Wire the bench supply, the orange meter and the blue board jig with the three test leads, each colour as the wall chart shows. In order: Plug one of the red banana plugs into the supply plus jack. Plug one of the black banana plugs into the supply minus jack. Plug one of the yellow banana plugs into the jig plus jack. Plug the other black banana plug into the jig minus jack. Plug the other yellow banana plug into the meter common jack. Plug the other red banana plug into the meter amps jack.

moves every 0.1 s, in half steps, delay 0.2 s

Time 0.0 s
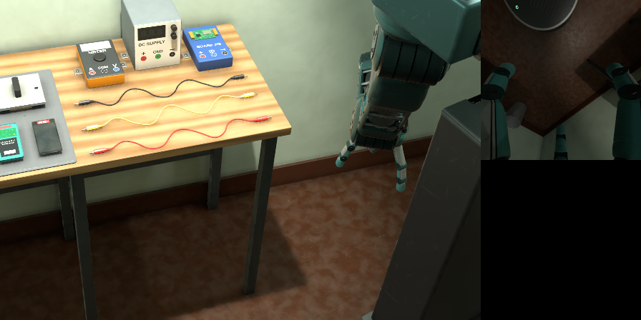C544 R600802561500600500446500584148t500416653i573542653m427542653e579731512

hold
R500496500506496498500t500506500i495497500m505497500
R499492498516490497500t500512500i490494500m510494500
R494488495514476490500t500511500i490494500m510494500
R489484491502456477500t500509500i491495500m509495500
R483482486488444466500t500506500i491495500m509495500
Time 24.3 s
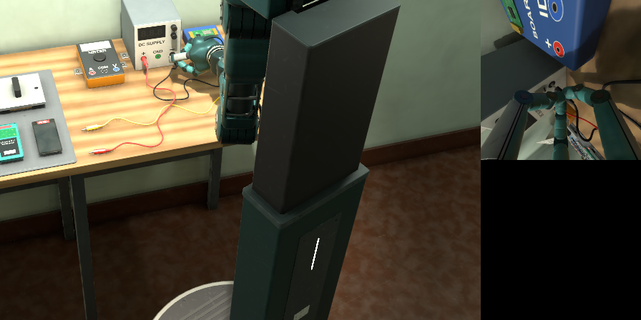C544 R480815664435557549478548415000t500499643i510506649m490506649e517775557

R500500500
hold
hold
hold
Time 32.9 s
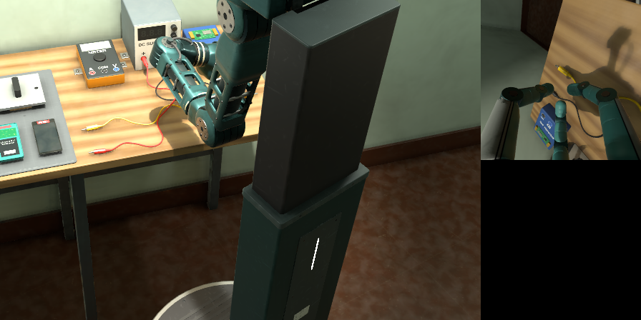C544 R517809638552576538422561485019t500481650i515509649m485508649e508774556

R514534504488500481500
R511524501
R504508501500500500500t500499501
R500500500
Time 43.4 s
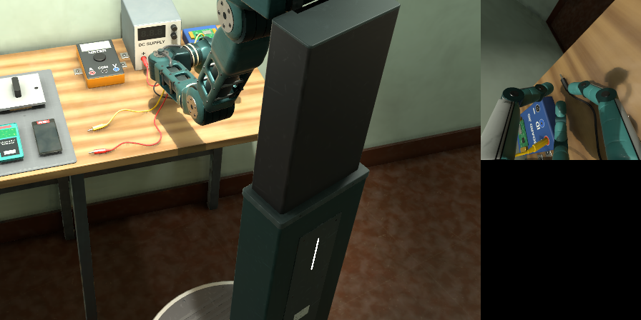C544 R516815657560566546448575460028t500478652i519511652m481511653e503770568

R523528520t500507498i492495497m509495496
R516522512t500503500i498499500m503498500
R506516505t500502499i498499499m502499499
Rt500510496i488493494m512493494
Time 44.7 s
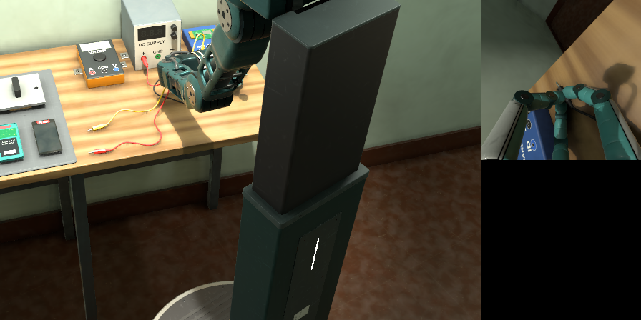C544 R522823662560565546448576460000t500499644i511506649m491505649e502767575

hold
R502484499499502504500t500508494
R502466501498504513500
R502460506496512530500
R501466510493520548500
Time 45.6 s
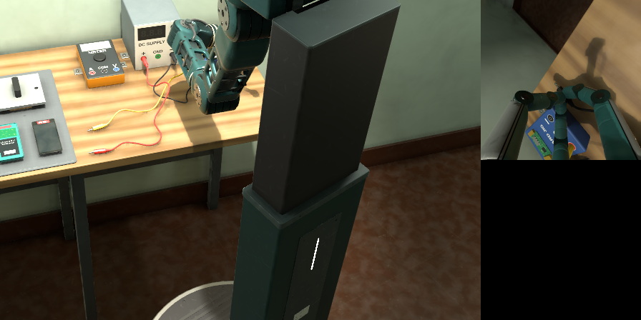C544 R521815664537586535419548467000t500499643i510506649m491505649e506768574

R492474529492522557500
R492472529492522559500
R494472529490522559500
R493474527490522557500
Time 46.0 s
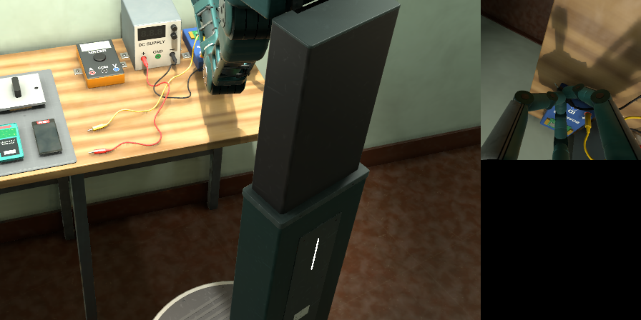C544 R518810669502597526402507480000t500499643i510506649m491505649e510763585

R495478524492522557500
R495484520492524559500
R497488518492524559500
R498496513491520555500
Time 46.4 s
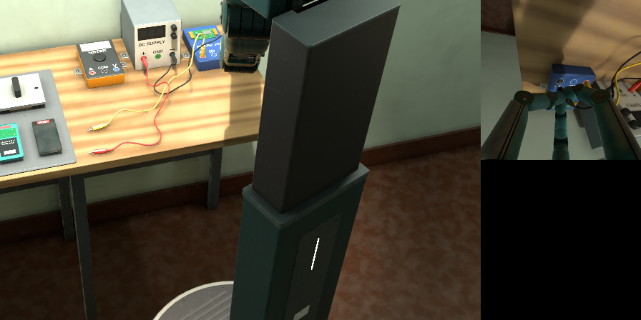C544 R516805675464591522407464498000t500499643i510506649m491505649e518756595

R500512508493514542500
R501526504497510526500
R499522498
R499508498501502502500
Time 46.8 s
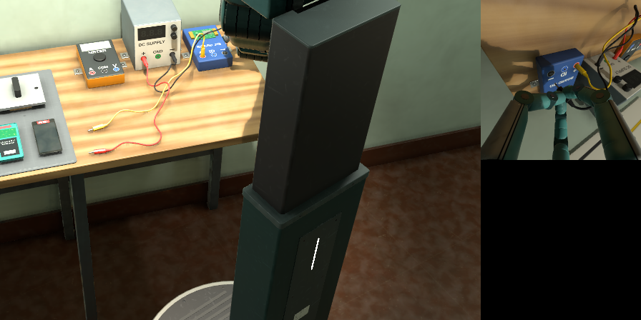C544 R515805678438574524426434512000t500499643i510506649m491505649e527750601

hold
R500500500500500500500
Rm526485479
hold
hold
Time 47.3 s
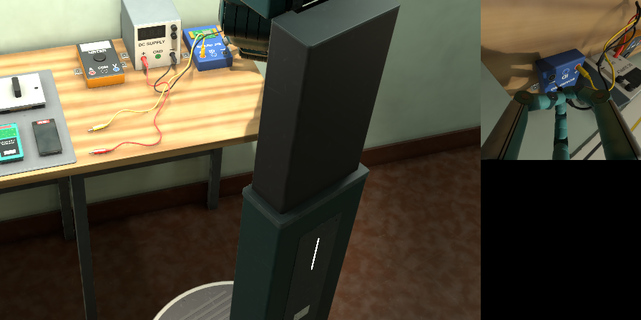C544 R515807677436573525428432514000t500499643i510506649m491505649e528750600

R499504498499500502500
R498510499499498504500
R498512501499498504500
R501510502
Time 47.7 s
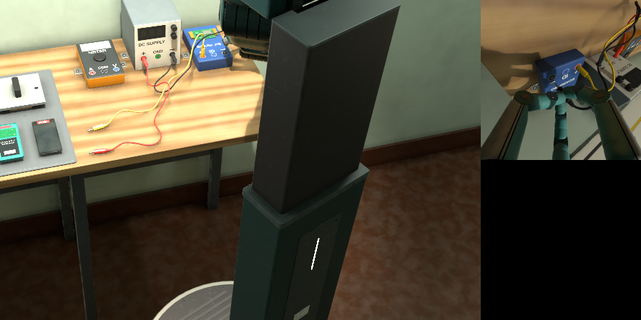C544 R515807677435572525428431514000t500499643i510506649m491505649e528750601

R501508502
R500510500
R500510500
R499510498
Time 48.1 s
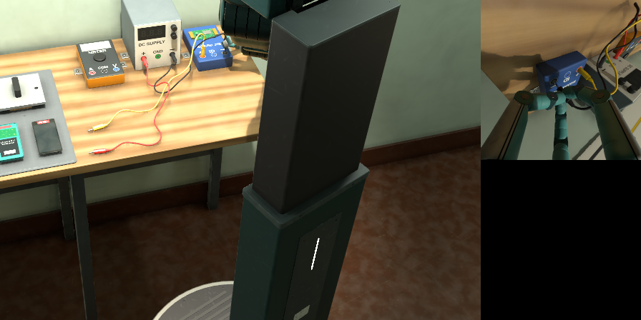C544 R514810678434571524430430513000t500499643i510506649m491505649e529749602

R500508500
R500508500
hold
hold
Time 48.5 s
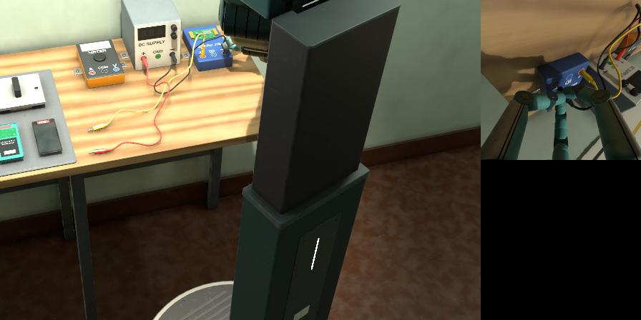C544 R514811678434571524430430513000t500499643i510506649m491505649e529749602

R500512500
R500518500
R500518500
R500520500t500507495
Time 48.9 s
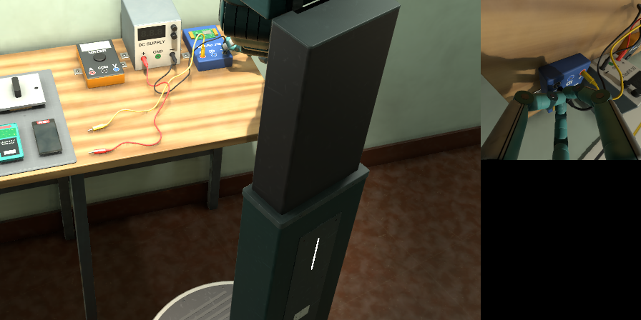C544 R514812678434571524430430513000t500500643i510506649m491505649e529748602

R499524498
R499526498
hold
hold
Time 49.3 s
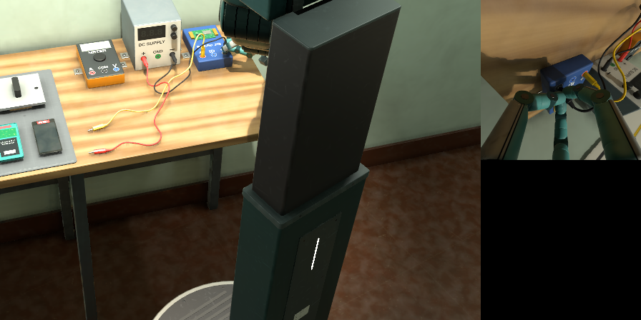C544 R515814677433570524430430513000t500500643i510506649m491505649e529748603

R498510501t500506496i478487484m522487484
R498506501t500502499i491495495m509495495
R498502501t500499500i501500500m500500501
R498498501t500499500m499501500
R496496501t500499500i501501500m499501500
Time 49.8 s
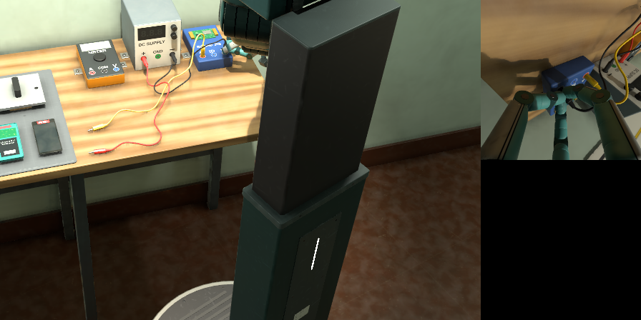C544 R515814677433571524430430513000t500499644i511506649m491505649e529748603

R496494501t500498500i501501500m498501500
Rt500497500i502501500m498501500
Rt500498500i502501500
Rm498501499
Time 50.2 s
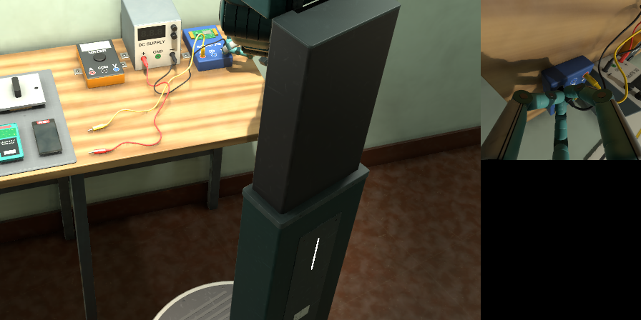C544 R515814678434571524430430513004t500497644i513507649m488507649e529748602

hold
R504496499t500497501i502501500m498501500
R517476493t500487505i506504502m494503502
R530454489501502502500t500484506i507504502m493504503
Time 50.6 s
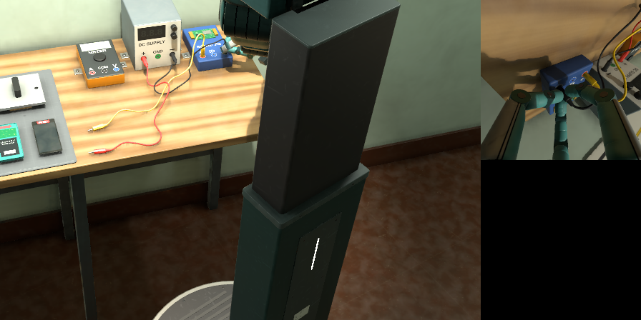C544 R514813678434571524430430513009t500495644i515508649m486508649e529748602

R520440496507516510500t500485506i506503502m493504503
R499434504514532519500t500491504
R479438506517542528500t500495502i502501501
R464440504514546535500t500497501
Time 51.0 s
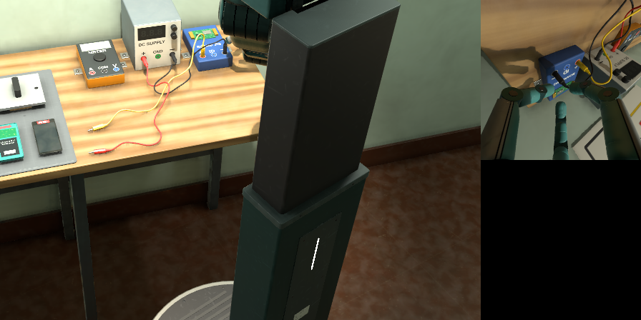C544 R519803677433567532434426517030t500478651i521512651m479512652e531752598

R451444496508548543500
R442448488502548551500
R435460477491546555500
R429472471481542558500
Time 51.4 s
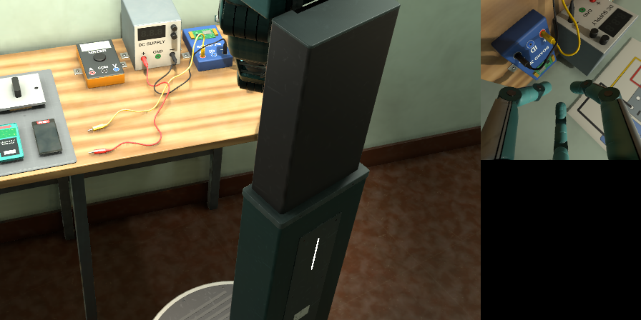C544 R510789678434545561465411528035t500474652i522513652m478513652e529762587

R423486464469538557500
R423500458458532556500
R423516450449528554500
R423526443442526552500
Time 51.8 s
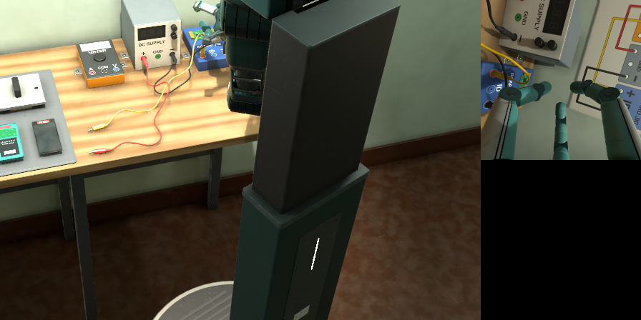C544 R495784671441532574514414548035t500474652i522513652m478513652e523768575

R423532435436522546500
R424538431431516541500
R427542430428512533500
R433542428427508528500
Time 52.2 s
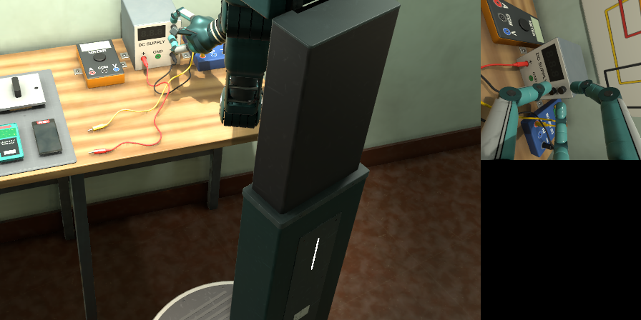C544 R478790658442543569551453573035t500474652i522513652m478513652e519772568

R439538426429504521500
R444538429430502516500
R447536432431500512500
R452532435432498509500
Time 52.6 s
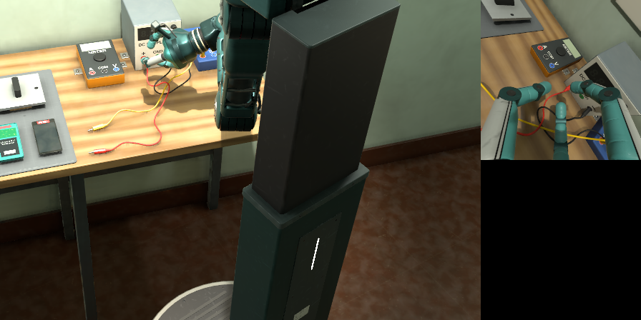C544 R464799641435563543560506580035t500474652i522513652m478513652e516773565

R455528438433496505500
R458524441434496503500t500503500i498499500m502499500
R463518444435494500500t500503499i497498499m503498499
R465514444437492498500t500511496i487492494m513492494
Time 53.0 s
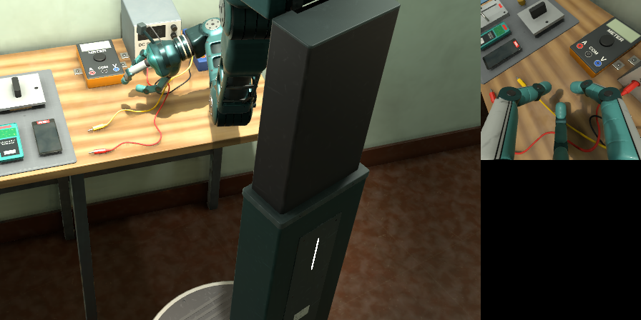C544 R453806626432573507558548566035t500474652i522513652m478513652e514772568

R466510441439492497500t500501500i500500501m501500500
R469514442443492496500t500506498i493496497m507496497
R474528460463494496500t500496502i505503503m495503503
R479538479i503502502
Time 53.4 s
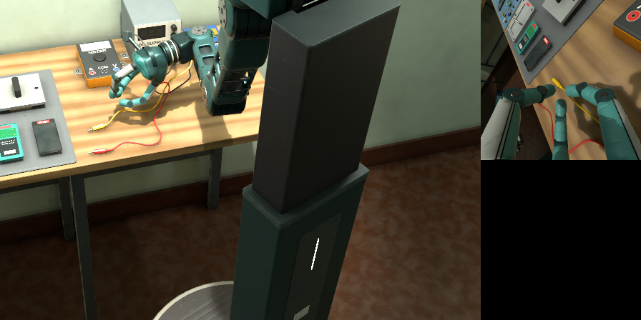C544 R446809612434568469556572540021t500480651i516509650m485509650e510769574

R490528493
hold
R500500500
hold
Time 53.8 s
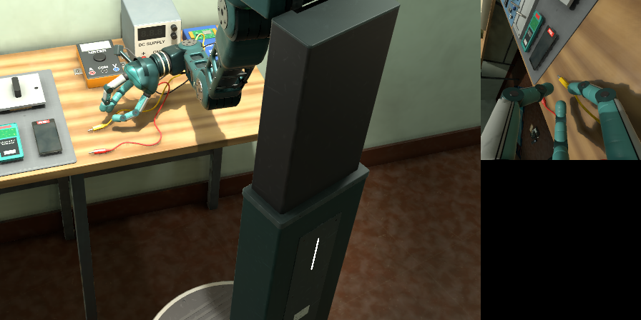C544 R442815608435565461556576533027t500478652i519511652m481511652e507767577

R498504499
R485520492500506500500
R474534483502512499500t500502500i498499500m502499500
R472534481t500502499i496498498m503498499
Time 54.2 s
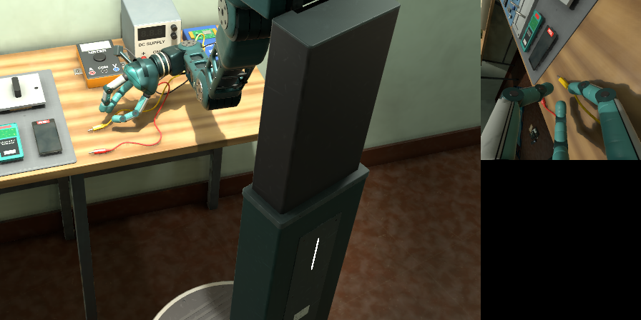C544 R442816607435566461556575533028t500478652i519511652m481511652e507767577

R475526486501504502500t500508497i488493495m511494495
R486518494t500503500i497498500m503498500
R495514497
R500508500t500499501i500500501m499500501
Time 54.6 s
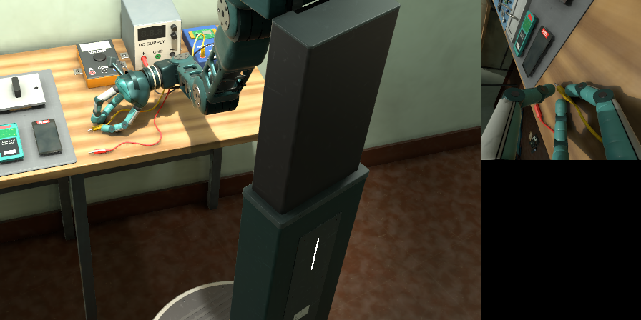C544 R436822604433565465558576531014t500483650i512507650m487507650e505768574

Rt500508495i489494493m510494494
Rt500516491i481489487m518489488
Rt500522487i473484478m527485479
Ri473484478m527485479
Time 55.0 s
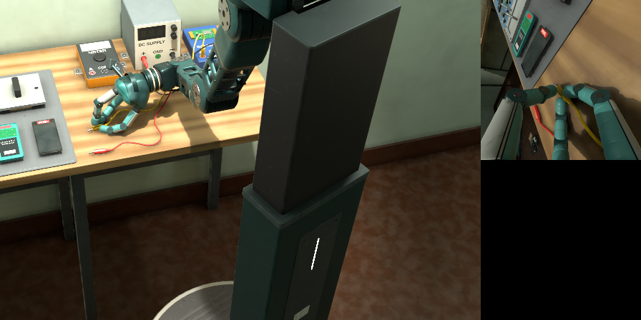C544 R436823604433565465558576531009t500487649i511506650m489506649e505768575

Rt500508495m527485479
Ri473484478
hold
hold
hold
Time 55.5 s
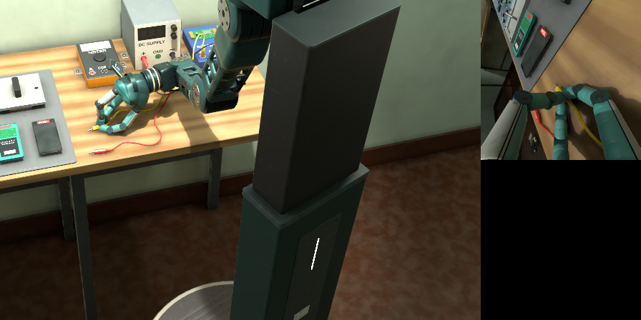C544 R436823604433565465558576531000t500499643i510506649m490506649e505768575

R500484500505498496500
R499466502512494492500
R496462509524488483500
R495466520538480472500
R493472533544476466500
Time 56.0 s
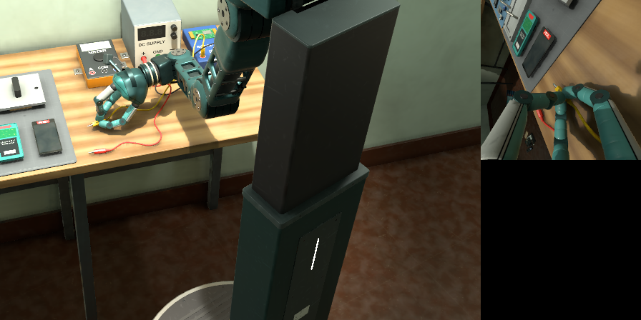C544 R436819605437570468560571537000t500499643i510506649m490506649e506769572

R493476546546476466500
R493476556546476466500
R491474563548476465500
R492472571548476465500
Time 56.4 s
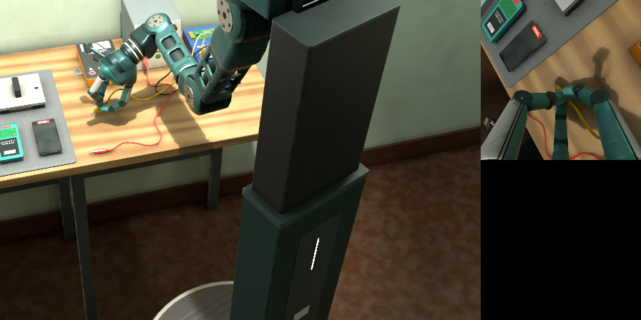C544 R435814613461591486564537567000t500499643i510506649m490506649e501768574

R491470576546476466500
R491472576546476466500
R491474569548476465500
R493478560548476465500
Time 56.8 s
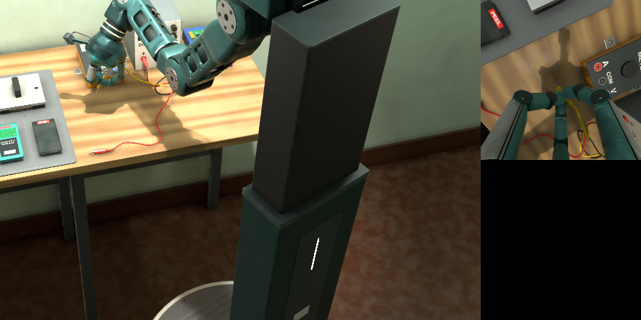C544 R434808630485598516554495584000t500499643i510506649m490506649e490761581

R494480552548476465500
R496488543548476465500
R496496535546478466500
R497514520534484475500t500508496i471483477m528484478
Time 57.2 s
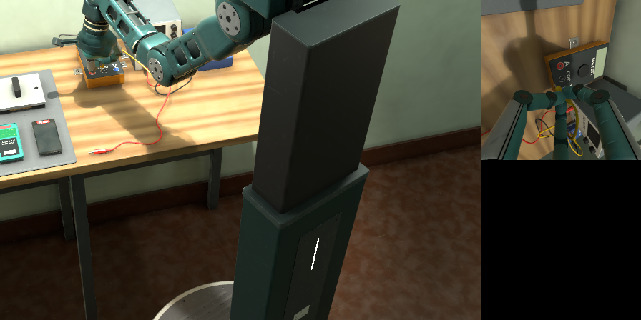C544 R433803644504587549532453582000t500499643i510506649m490506649e481755582

R500528506523490485500
R502524501510494493500t500508495
Rt500509494i470483475m529483476
R500502500
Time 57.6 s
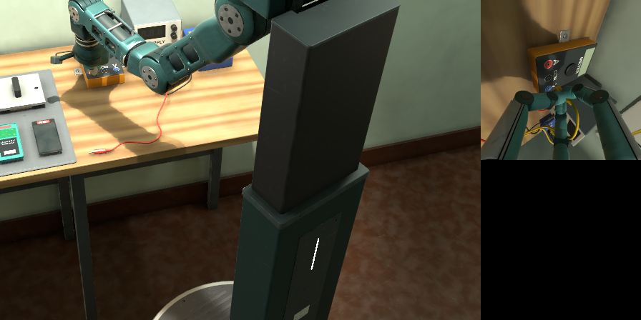C544 R432806648510573568514432572000t500500643i510506650m490506649e477756577

hold
hold
R499504498500502500500m530483476
R501510498
R502512499
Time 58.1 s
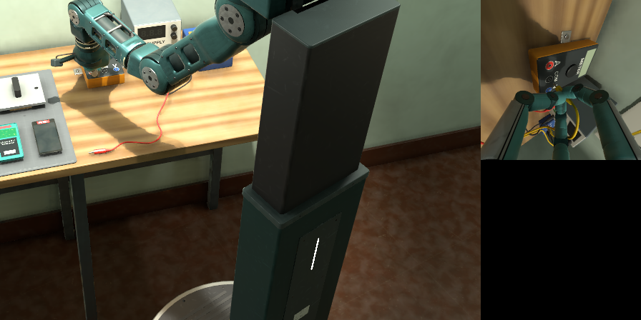C544 R432806648510573568513431571000t500500643i510506650m490506649e477757577

R500512500
R500510500t500509494
R500508500
R500508500
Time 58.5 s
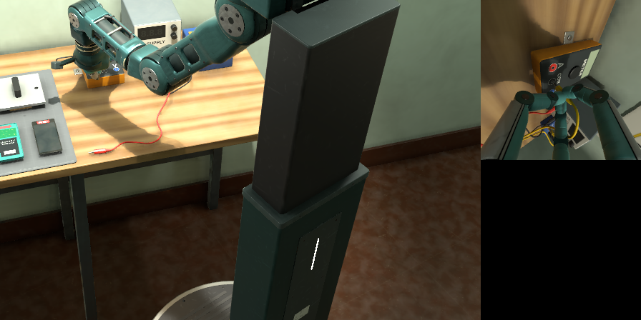C544 R432809648511573568514431571000t500500643i510506650m490506650e477757577

R500508500i469482475
R500512500
R500512500499500498500
R502508499499500498500t500510493
